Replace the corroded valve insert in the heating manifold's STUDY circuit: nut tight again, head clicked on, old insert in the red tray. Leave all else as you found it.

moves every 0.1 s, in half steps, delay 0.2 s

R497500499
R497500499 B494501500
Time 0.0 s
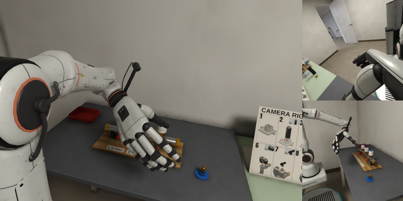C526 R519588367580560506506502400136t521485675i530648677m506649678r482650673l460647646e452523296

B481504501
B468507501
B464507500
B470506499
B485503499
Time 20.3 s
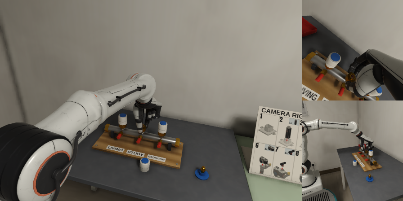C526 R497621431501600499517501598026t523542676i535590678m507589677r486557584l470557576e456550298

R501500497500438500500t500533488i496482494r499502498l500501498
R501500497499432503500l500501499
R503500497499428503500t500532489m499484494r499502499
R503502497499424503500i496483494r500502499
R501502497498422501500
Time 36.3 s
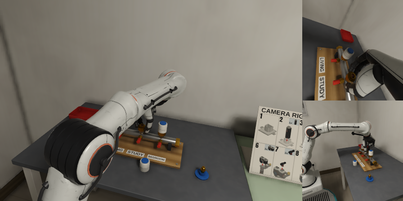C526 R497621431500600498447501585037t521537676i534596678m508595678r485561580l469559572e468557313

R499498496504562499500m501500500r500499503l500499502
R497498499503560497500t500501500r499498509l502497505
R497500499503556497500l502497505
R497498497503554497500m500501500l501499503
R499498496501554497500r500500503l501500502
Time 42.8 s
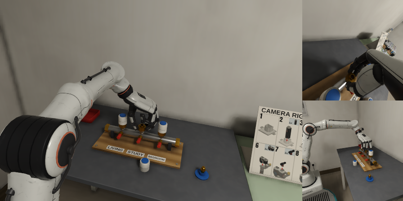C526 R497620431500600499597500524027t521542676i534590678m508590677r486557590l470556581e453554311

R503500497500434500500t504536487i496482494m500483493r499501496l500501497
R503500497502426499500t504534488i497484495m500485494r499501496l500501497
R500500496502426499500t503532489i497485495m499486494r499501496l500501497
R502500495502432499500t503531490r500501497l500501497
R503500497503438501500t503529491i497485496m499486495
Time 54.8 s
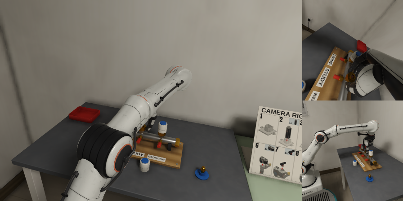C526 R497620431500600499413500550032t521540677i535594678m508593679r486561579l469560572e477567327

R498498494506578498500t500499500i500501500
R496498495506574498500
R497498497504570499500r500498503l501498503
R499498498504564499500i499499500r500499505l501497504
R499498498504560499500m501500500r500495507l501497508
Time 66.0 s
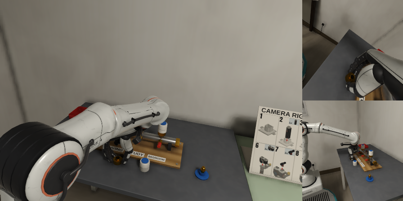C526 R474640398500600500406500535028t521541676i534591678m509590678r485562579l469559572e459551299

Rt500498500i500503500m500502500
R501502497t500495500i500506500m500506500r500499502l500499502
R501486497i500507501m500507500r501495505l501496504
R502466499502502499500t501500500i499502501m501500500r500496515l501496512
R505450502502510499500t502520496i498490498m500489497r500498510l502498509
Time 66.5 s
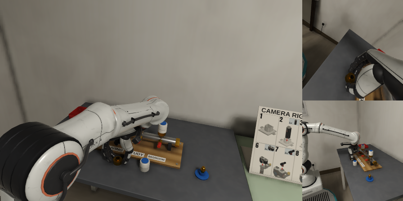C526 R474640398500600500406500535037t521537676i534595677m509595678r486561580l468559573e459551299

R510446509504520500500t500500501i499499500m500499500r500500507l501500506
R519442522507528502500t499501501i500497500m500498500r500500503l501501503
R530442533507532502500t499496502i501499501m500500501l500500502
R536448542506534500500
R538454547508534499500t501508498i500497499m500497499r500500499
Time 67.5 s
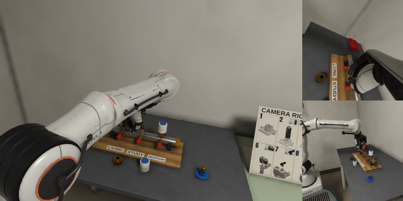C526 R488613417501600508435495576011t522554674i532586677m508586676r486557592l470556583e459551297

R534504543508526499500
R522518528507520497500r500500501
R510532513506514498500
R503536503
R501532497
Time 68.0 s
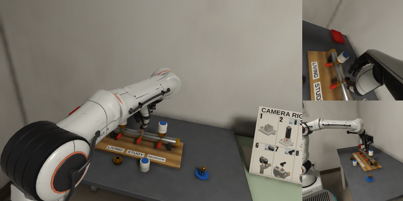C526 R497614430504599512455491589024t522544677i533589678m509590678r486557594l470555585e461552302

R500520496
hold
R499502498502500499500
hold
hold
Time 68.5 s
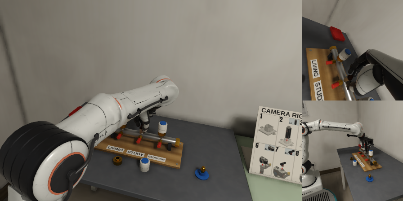C526 R497619430505599513457490590024t522544677i533589678m509590678r486557594l470555585e461552301

R500498500t500503500i500497500m500497500
R498498501t500504499i500499499m500498499r500500499l500500499
Rt500502500i500499500m500498500r499500500l501500500
Rt500504500i500496500m500495500
R501500497i500498501m500496501l500500501
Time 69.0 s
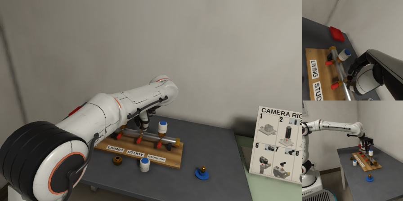C526 R497619431505599514457490590020t522546676i533587677m509588677r486557593l470556584e461552301

Rt500504500i500496500m500495500
Rt500504500i500495500m500495500r501500500
Rt500499500m500495500
Ri500495500m500495500
Ri500500499m500495500
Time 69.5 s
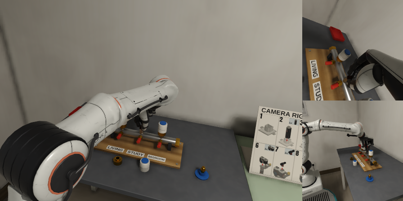C526 R497618430505599514457490590011t522550677i534582678m509581678r486557594l469555585e461552301

Rt500505499i500499499m500499499r500500499l501500499
Rt500507498i500499499m499499498r500500496l501500496
hold
Rt500504499r500500496l501500496
Ri499498500m500499500r500500496l500501497
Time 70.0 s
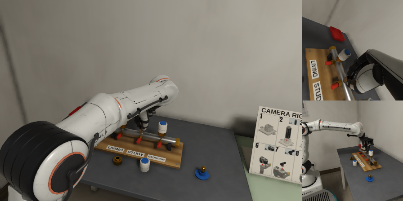C526 R497618431505599514457490590008t522551676i534581677m509579678r486557591l470556583e461552301

Rt500503500r499500496l500501497
R499500498r499501496l500501497
R499488498t500504499i500498499m500498499l500501497
R499474498t501505499i500497499r500501497l500501497
R499464498r500501497
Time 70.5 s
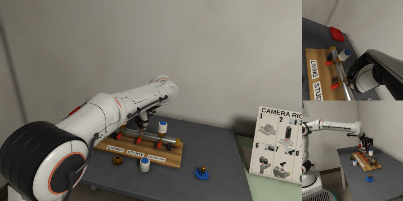C526 R497618430505599514457490590006t521552676i533580678m509578678r486557586l470557578e461552301

R499460498r500502498l501501498
R492452501502496499500t500504499i499497499m500498500r500502498
R481448507504492499500
R464450518506488500500
R447458529506488500500
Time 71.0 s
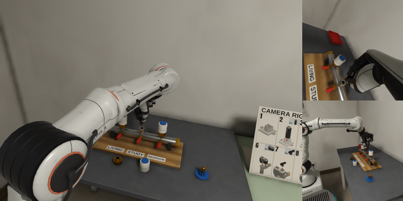C526 R495607431505599515455489589004t522553676i533579678m509577677r486559582l470558574e461552301

R430470540508486499500
R418482547508484499500
R415494551508484499500
R413504551511484500500
R415510551511484500500
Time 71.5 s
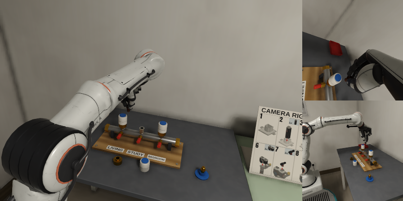C526 R477598443504598521443485581004t522553676i533579677m509577678r486560582l470559574e460553305

R413516551511486500500
R415520551511486500500
R415522551511484500500
R416526550511484500500
R418532549511484500500
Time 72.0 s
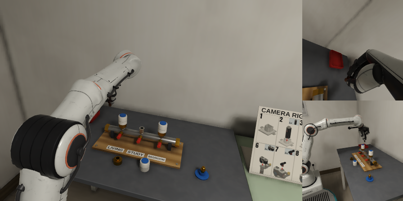C526 R453601458502596529432480570004t522553676i533579677m509577678r486560582l470559574e457555314

R420536548513484499500
R422538548513484499500
R421544546511484500500
R425550544511484500500
R434556541511486500500
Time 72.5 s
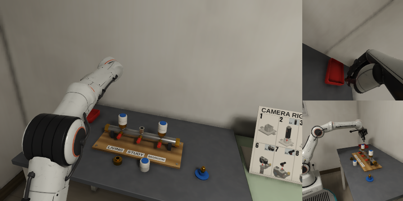C526 R430610472498593537422476557004t522553676i533579677m509577678r486560582l470559574e453561325

R446556532509488501500
R465552520507490502500
R485540510507492502500
R498522501t499505499i499496499m500499500
hold
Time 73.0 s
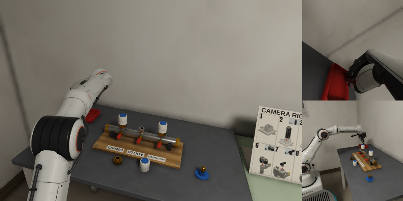C526 R414624482494591542415473546004t522553676i533579677m509577678r486560582l470559574e449569336

hold
hold
R504518499
R504536499
R501544497
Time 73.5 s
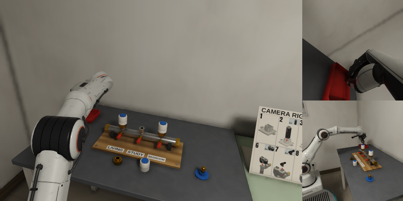C526 R414626482493590543415472545004t520553677i533579678m509578678r486560582l470559574e449569337

R501536497
R501522497
hold
R502502495
hold
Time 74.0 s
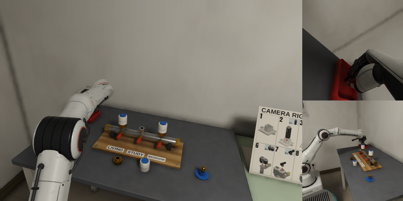C526 R415634482493590543415472545004t520553677i533578678m509578678r486560582l470559574e449570338

Rt501504499i500497499
Rt500501500i500499500m500499500
R501500497t500499500i500501500m500501500
Rt500499500i500502500m500502500
R501498497t500498500i500502500m500503500
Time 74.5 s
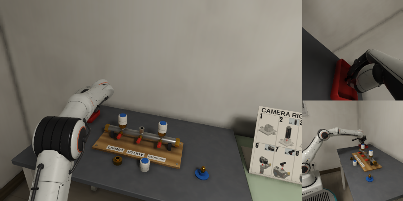C526 R415634482493590543415472545005t520552677i534579678m509578678r486560582l470559574e449570338

R500482496t500497500i500503500m500503500
R502464495t500494500i500506500m500507500r500499502l500499502
R511442489500504500500t501492500i500509500m500510500r500498506l499500504
R523432482498506501500r500499506l500499505
R541432469496506501500l500499504
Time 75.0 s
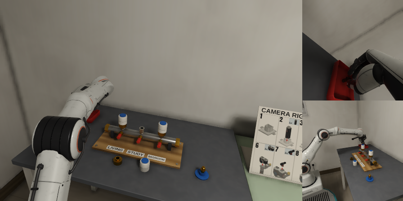C526 R415629482493590543415472545015t520547677i533584678m509584678r486559583l469558575e449569337

R557442459494508500500i500502500r500500503
R569450452494508500500r500500503l500500502
R577456444494508500500l500500502
R581466443494508500500r500500503l500500502
R583470442494508500500r500500503l501500502
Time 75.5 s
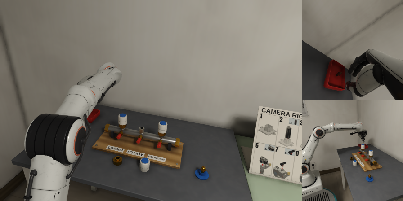C526 R429612472496591540419473552027t521542677i533591678m509590678r486558590l469557581e452562328

R584476441494508500500
R584480441494508500500r500499502l501499501
R585484443494508500500l500499501
R585486443494510500500l500499501
R584490441491510499500
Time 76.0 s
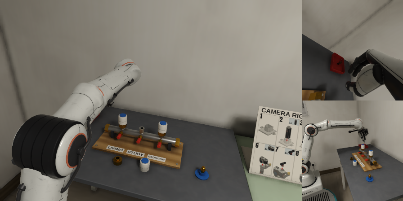C526 R452604457498593537424474559027t521542677i533591678m509591678r486557594l470556583e457556314

R586492441491508499500
R586494441494508500500
R586494441494508500500
R586496441491508499500
R588500440491508499500
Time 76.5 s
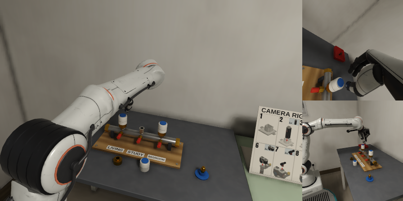C526 R476601441500594534429476567027t521542677i533591678m509591678r486557594l469556584e460552305

R586502441494508500500
R586502441494508500500
R588506440491510499500
R587508442491510499500
R587510442494508500500
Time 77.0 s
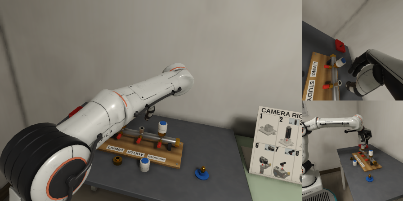C526 R500600425501596529435479573027t521542677i533591678m509591678r486557594l469556584e463551299

R586512441494508500500
R588516440493508498500
R587518442493508498500
R585520443492508501500
R584524441492510501500
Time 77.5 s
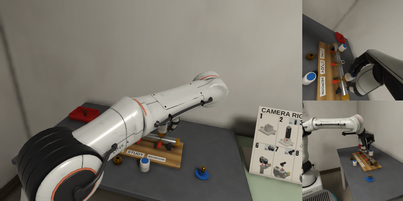C526 R524603410503597524441482579027t521542677i533591678m509591678r486557594l469556584e468552298

R583528442494508500500
R583532444494508500500
R582540446494508500500
R577550449494508500500
R566560455493510498500
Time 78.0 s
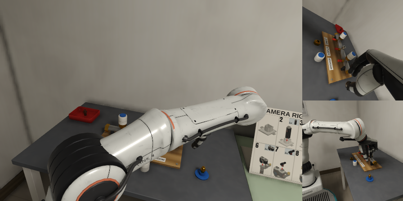C526 R547610394504598519448486584027t521542677i533591678m509591678r486557594l469556584e477555298

R550564463495508498500
R532556477497506499500
R515542488497504499500
R502522495
hold
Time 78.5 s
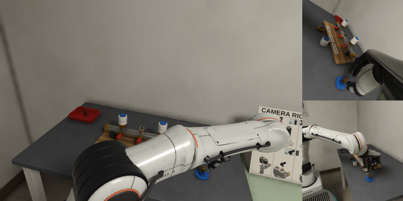C526 R561625385504599515455488588027t521542677i533591678m509591678r486557594l469556584e485558298

R499500498
hold
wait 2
R497500497
hold
R497500499
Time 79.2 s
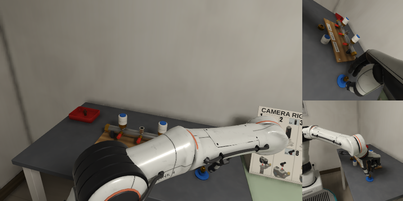C526 R561626385505599514455490589027t521542677i533591678m509591678r486557594l469556584e486558298

hold
hold
hold
R497516503t500502499m500498499
R495532508t501506499i500498500m500497499r500500498l501500499
R496540506t500502499i500501500m500499499r499500500l501500501
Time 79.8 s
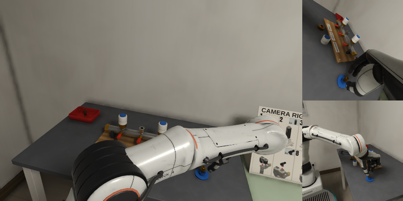C526 R561627385505599514455490589027t521542677i533591678m509590678r486557594l469556584e485558298

R498534501t500505499i500498499m500498499r500500498l501500499
R499520498t499498501i500499501m500501501r500500501l500500501
Ri500499501m500501501
R499500498t500497501
hold
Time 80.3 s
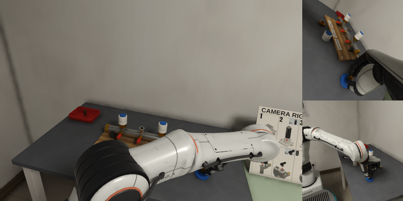C526 R560634387505599514455490589022t521546676i533589678m509589678r486557593l470556584e486559299

Rt500502500i500497500m500498500
Rt500504499i500497499m500498499r500500499l500500499
R500502500t500502500i500496500m500498500l501500500
Rt500505500i500494500m500495500
Rt500503500
Rt500504500i500494500m500495500
Rt500499500i500498499m500495500
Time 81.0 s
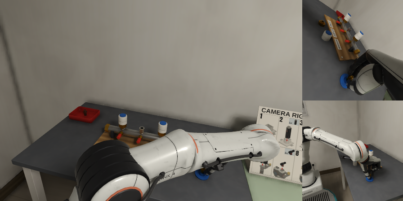C526 R560634387505599514455490589015t521548677i534584679m509585678r486557593l470556584e486559299

Rm500495500
Rm500495500
Rm500498500
Rt501506499i500498500m500499499
Rt501509497i499497499m500499498r500500496l500500496
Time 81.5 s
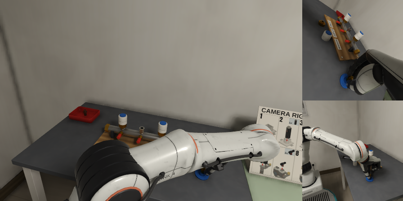C526 R560634387505599514455490589012t521546677i534581678m509578678r486557593l470556584e486559299

Rt501509498
Rt500506499i499496499m500498499r500500496
Rt500503499r500500496l501501497
Rt500503499r500501496l500501497
Rt500504499i500497499l500501497
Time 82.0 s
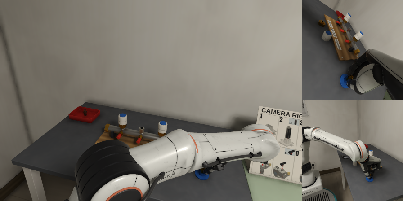C526 R560634387505599514455490589009t521550677i534581678m509579677r486557589l470556580e486559299

Rr499502498
hold
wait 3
R501488497
R499472498
R492456501
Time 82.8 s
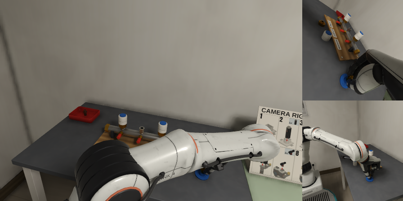C526 R560634387505599514455490589009t521549677i534580678m509578677r486558585l469557577e486559299

R481446507
R466438522l501500500
R447436534t500499501i500500501m500500501r500499509l501498508
R433438543500502500500t500502501i500497501m500497501
R428442545t500503501r500499507
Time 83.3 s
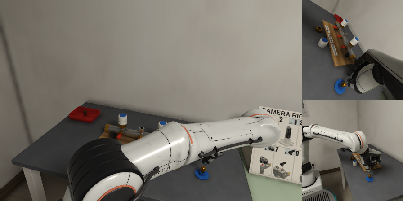C526 R557622390505599514455490589003t521553676i534578677m509577677r486558585l469557577e483557299

R425446549t500505500i500495500m500497500
R423452551t500505500
R438468539t500503499i500498499m500499499l500500499
R472488515t500506498i499497499m500497499r500500496l500501497
Ri499496499l501500496
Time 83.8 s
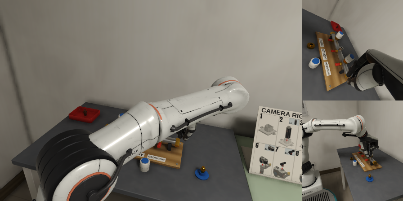C526 R537606403505599513456491589000t521557677i534574678m509574678r486557594l470555585e472554299

R503502497t500504499i499497499r500500496l501501496
Rt500502499i500498499r500500496l501501496
R499502496500500500500m500499499l501500498
R509508490t500499500i500502500m500502500
R524514480t500492501i500510501m500510501r500500503l500500502
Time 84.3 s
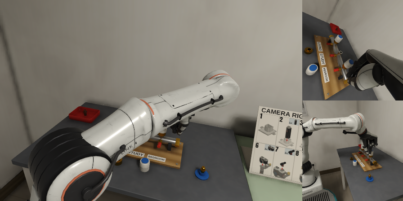C526 R533604406505599514455490589000t521558676i533572678m509572677r486557589l470556580e471553299

R544526465t500486501i501515502m500516501l500499503
R561536453t500486500i500516500m500515500r500500503l500498504
R571544446t500491500r500500503l500500503
R571548445m500504500r500500503l500500502
R568554448l500501502
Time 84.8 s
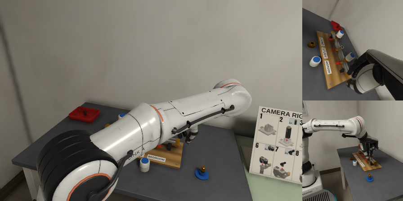C526 R542609399505599514456490589019t521546677i534586679m509587678r486557591l470555582e475554298

R563558452500500500500
R543552466
R524544480
R507524491l501500500
R500510496
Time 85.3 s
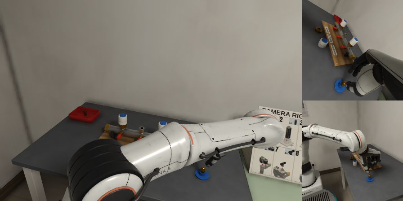C526 R559624387504599515456489589027t521542677i534591678m509591678r486557593l469555585e484558298

hold
hold
hold
hold
R499500498
hold
